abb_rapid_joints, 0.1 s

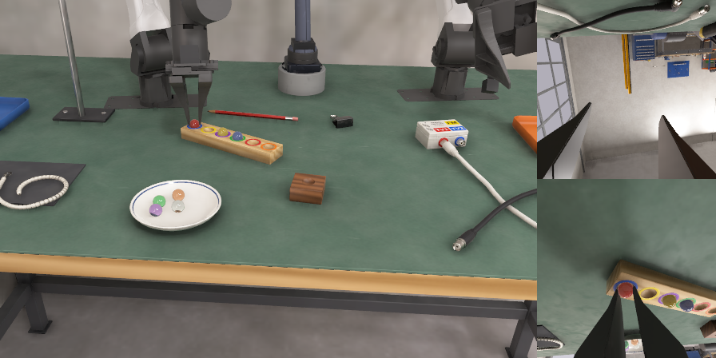R joints 29 -27 145 43 100 26, 230 -219 34, 37 0 -93, -2 100 0, 15. L joints 6 -56 166 -9 95 -15, 344 298 137, 98 -1 -19, 6 96 27, 75. Camera 1084 -170 395, -87 8 -49, 9 100 1
T_ROB_R: MoveAbsJ [28.8,-26.8,144.8,42.9,100.0,25.8], vmax, fine, tool0;
T_ROB_R: g_MoveTo 15.1;
T_ROB_L: MoveAbsJ [5.9,-55.7,166.0,-9.2,95.4,-14.6], vmax, fine, tool0;
T_ROB_L: g_MoveTo 75.0;

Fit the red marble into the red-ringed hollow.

T_ROB_R: MoveAbsJ [28.8,-27.1,144.3,43.7,100.0,25.6], vmax, fine, tool0;
T_ROB_R: g_MoveTo 5.1;
